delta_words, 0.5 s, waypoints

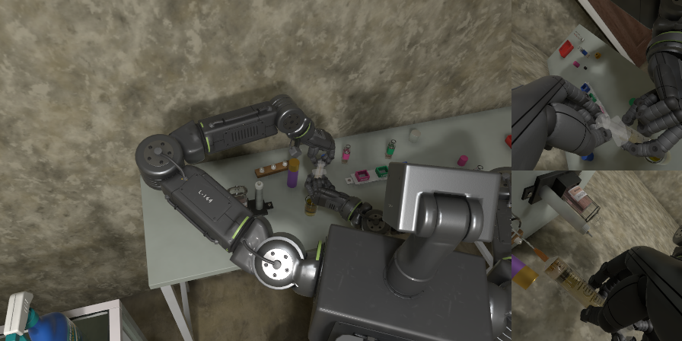R 162 852 666, -18 -1 98, -98 -1 -18, 12, tips 11 24 105, 20 48 105, 3 49 105, -9 36 47, -18 35 43. L 162 797 674, 0 100 0, -98 0 -18, 2, tips 15 -33 103, 17 -54 105, 5 -41 104, -9 -36 47, -18 -35 43. Base. Camera 1902, 0 78 63, 100 0 0

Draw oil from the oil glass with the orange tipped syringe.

R down 4 tipaway 0 close 12t511545473i494474485m501489495r500500500l500500500 L up 6 tipaway 0 close 1t503475486i500521491m500503499r500500500l500500500 B500500500
